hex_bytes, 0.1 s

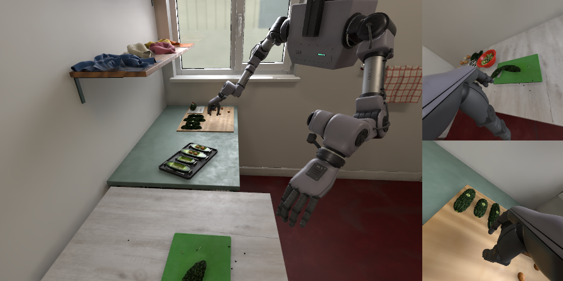R 5 594 1515, 0 100 0, -96 0 27, 21, tips 15 21 125, 23 71 126, 5 44 74, -11 40 66, -27 38 59. L 220 435 432, 0 100 0, 86 0 51, 96, tips 15 12 123, 26 -105 124, 5 -106 125, -16 -106 122, -40 -102 103. Base. Camera 674, -1 47 88, 100 3 0

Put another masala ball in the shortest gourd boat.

6A283E7F8809802968C80800800800800800800800800800800800800800800800800800800800800800000800800800800800800800800800800800800800800800800800800
